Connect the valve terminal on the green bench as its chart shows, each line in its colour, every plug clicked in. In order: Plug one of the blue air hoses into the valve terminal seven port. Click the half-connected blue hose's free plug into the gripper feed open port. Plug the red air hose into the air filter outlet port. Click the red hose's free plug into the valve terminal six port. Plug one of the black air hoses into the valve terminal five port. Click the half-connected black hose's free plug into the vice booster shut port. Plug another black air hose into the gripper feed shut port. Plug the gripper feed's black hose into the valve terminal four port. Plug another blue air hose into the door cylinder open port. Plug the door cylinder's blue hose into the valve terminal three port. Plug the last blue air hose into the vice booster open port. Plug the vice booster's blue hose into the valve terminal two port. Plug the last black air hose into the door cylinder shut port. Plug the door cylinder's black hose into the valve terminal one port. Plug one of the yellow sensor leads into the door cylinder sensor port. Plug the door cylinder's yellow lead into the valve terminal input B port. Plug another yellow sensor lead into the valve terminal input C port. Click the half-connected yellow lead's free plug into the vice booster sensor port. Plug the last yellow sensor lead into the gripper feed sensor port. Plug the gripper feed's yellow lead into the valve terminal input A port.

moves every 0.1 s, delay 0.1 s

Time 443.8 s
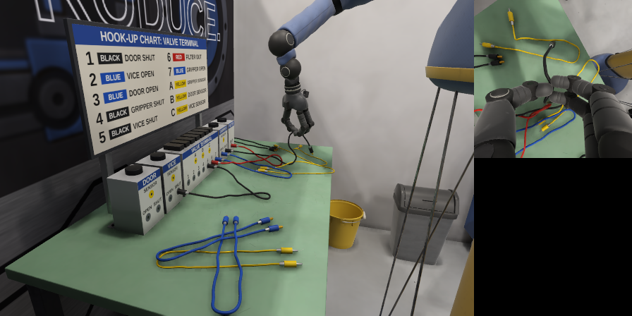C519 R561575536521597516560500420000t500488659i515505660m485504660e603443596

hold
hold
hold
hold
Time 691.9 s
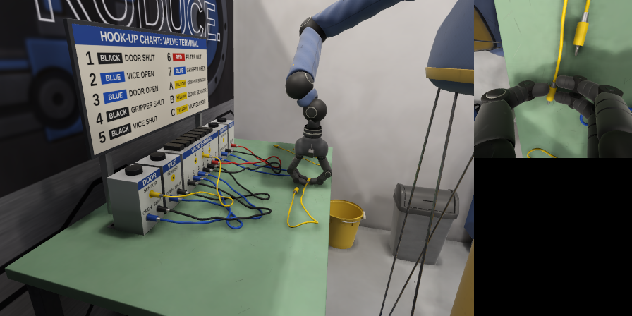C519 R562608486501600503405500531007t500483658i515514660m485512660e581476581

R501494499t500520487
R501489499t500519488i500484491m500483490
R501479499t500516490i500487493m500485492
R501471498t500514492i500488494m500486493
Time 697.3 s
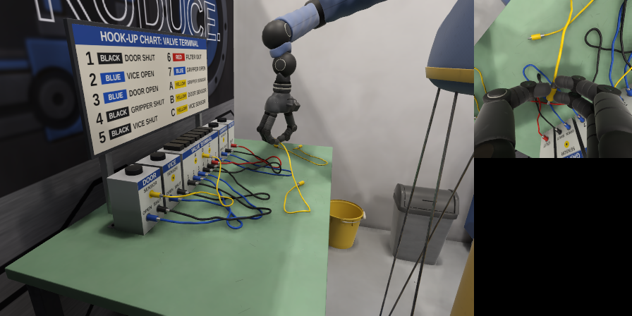C519 R534573496496600501413497451003t500485658i515512660m485511660e583457587

R450500510499462502500
R447500511499463502500
R445502512499465501500
R446505511499470501500e482501490
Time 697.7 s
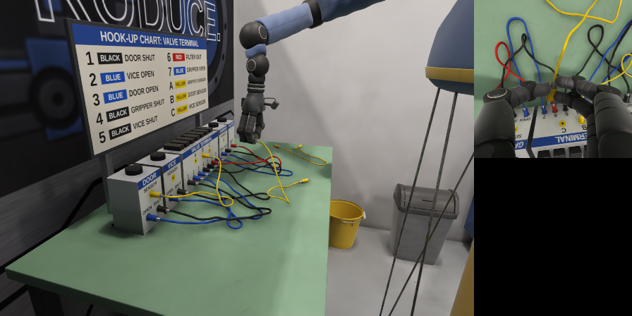C519 R512574500494600497452494412003t500485658i515512660m485511660e579457585

R449510509499477501500e479501488
R461520507500487502500
R473528504
R483524504
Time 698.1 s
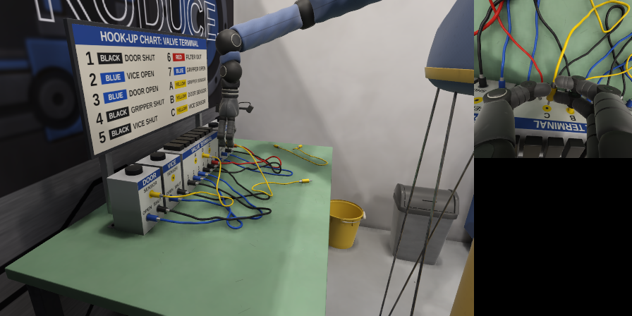C519 R490579505495600493484492402003t500485658i515512660m485511660e570458580

R486513503
R493505502
Rt500520487i500483490m500481489
Rt500517489i500485492m500484491
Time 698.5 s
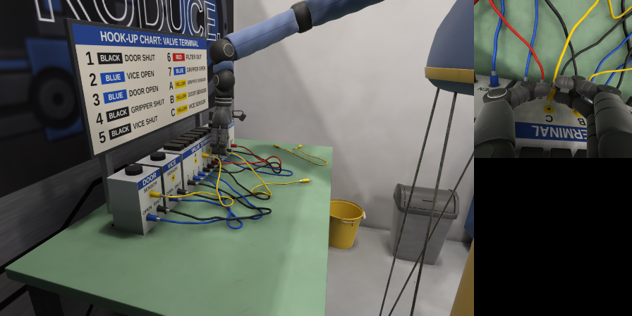C519 R484587507495600493484493401003t500485658i515512660m485511660e567462577

Rt500515491i500487493m500486492
hold
hold
hold
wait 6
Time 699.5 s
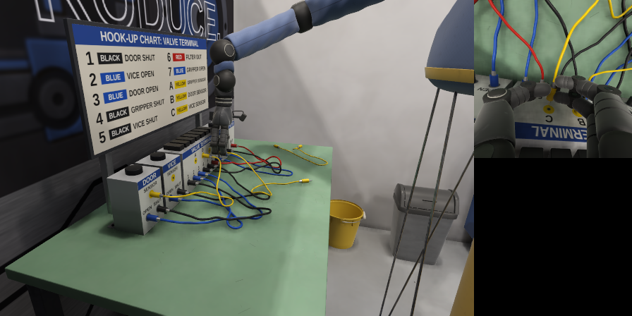C519 R484586507494600494484493402004t500485658i515512660m485511661e567462577

R498495498500499499500
R496493498
R496494498
R498499500
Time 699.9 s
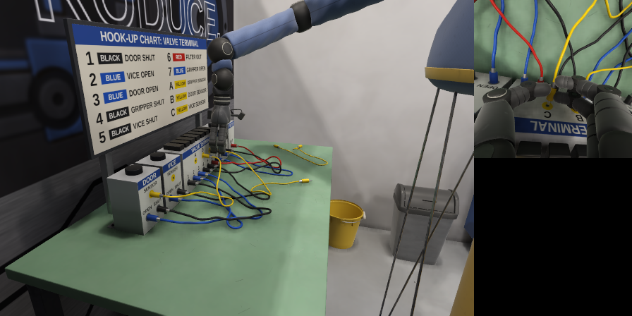C519 R483585506495600493485493401004t500485658i515512660m485511661e566462576

R498500500
R498501501
R498499501
R498499500
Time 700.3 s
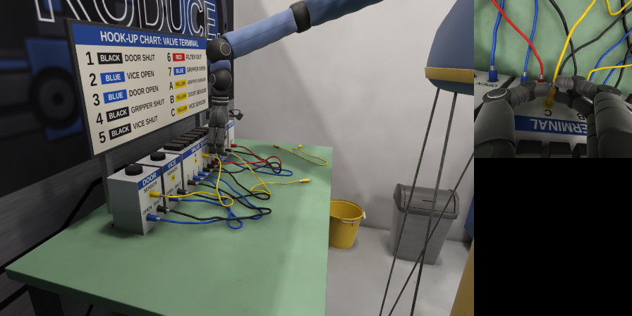C519 R481586507495600493485493401004t500485658i515512660m485511661e565462576

R497498500
R497498500t500516490i500486492m500485491
R497498500t500518488i500484491m500483490
Rt500520487i500482490m500481489
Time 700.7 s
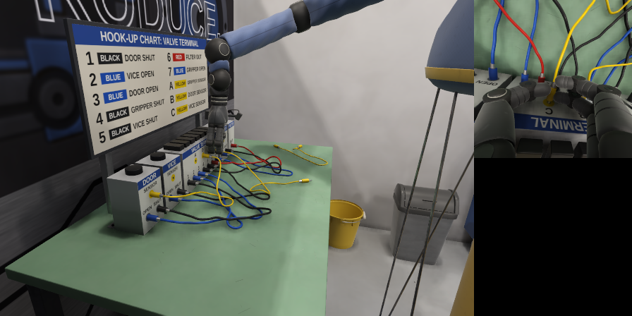C519 R480586507495600493485493401004t500485658i515512660m485511661e564462575

Rt500521486i500482489m500480488
hold
Ri500482489
R497498500
R494498501
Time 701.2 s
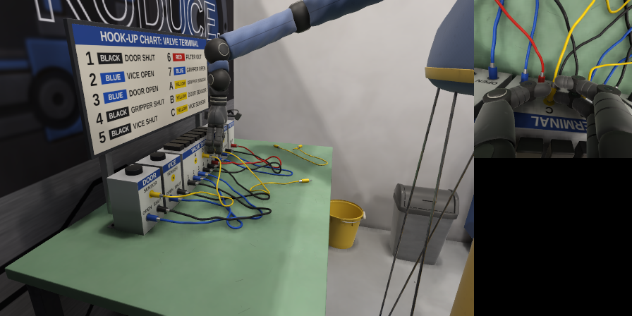C519 R480586507495600493485493401003t500485658i515512660m485511661e564462575

R492498501
R491497501
R491498502
R492498501
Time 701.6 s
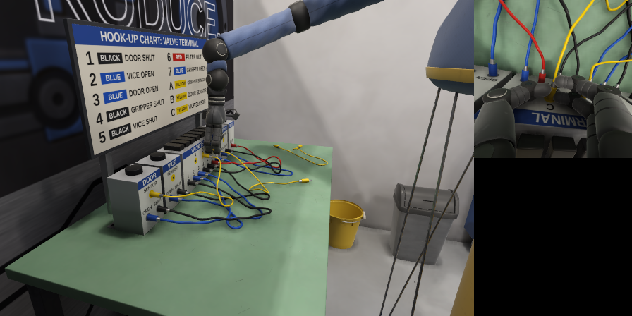C519 R478586508495600493485493401003t500485658i515512660m485511661e563462574

hold
hold
R496498500
R500498499
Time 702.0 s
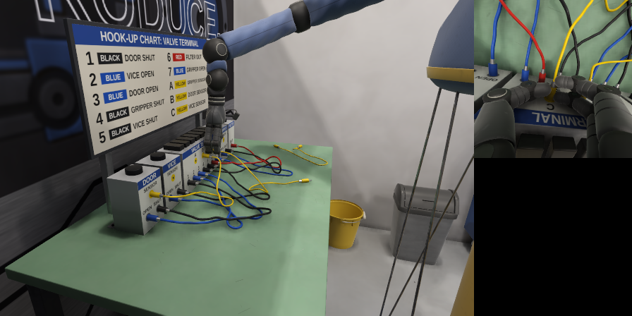C519 R478586508495600494485493401003t500485658i515512660m485511661e563463574

R501498498
hold
hold
Rt500519488i500484491m500483490
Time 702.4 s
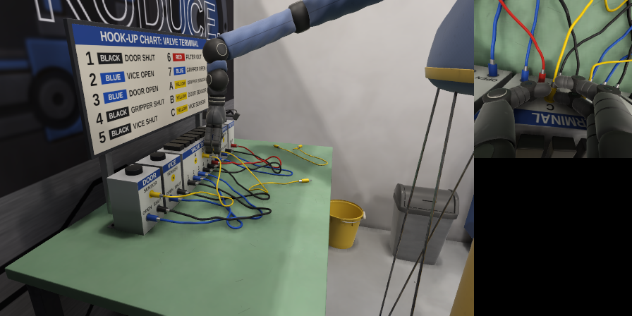C519 R478586508495600494485493401003t500485658i515512660m485511661e564462575

Rt500508494i500495495m500495494
Rt500494500i500508499m500508498
Rt500489502i500512500m500513499
Rt500488503i500512501m500514501
Rt500489502i500508501m500509501
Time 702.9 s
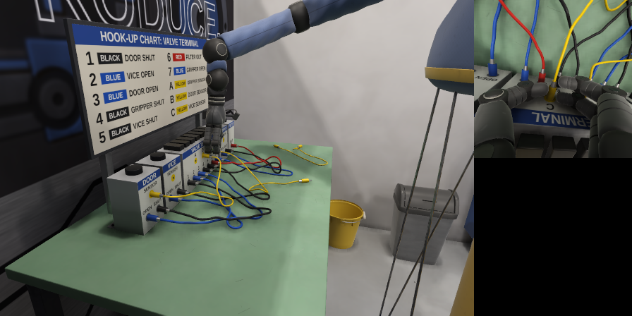C519 R478586508495600493485493401018t500479659i515520659m485519659e564462575

R501498499t500493500i500503500m500503500
Rt500496499
Rt500499498i500499500m500499500
hold
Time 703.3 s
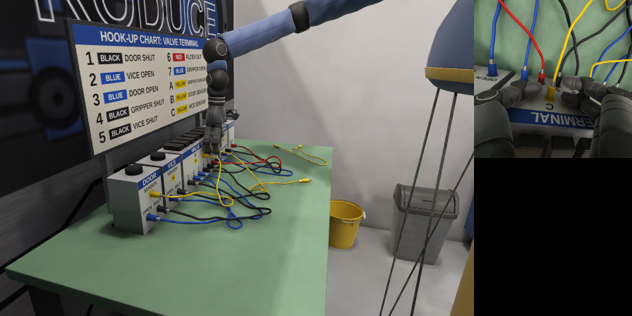C519 R478586508495600493485493401031t500470659i515524660m485525660e564462575

Rt500501499
Rt500502499
Rt500502500
R501498499t500503500
R502492499
R505482499
R509475498500497499500t500502501e503487505
R514472497500492499500t500501501
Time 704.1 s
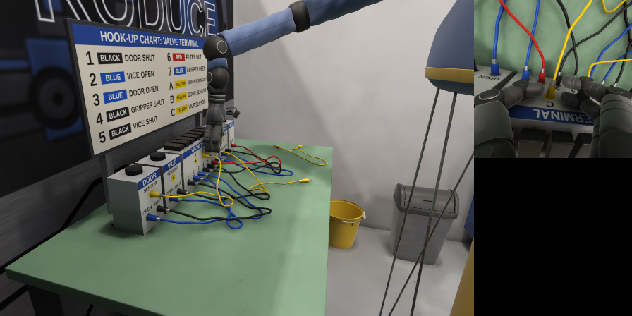C519 R479583508495600493485493401027t500474658i515524660m485524660e565461575

R523476495501482499500
R535487492501469499500
R543495490501459499500
R543499490501455499500
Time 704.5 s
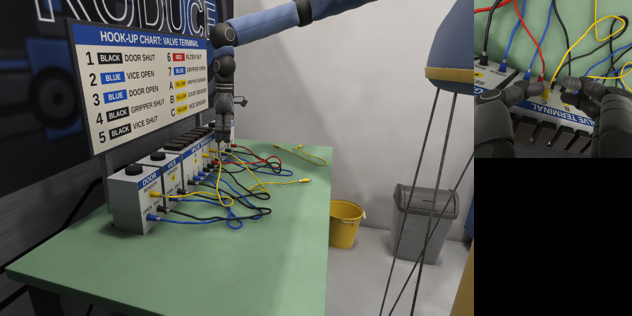C519 R486574506497600493504493400026t500475659i515524660m485524660e568456579

R539500490501453499500e508494506
R537500491501452499500
R536499491501452500500
R534499491501453500500
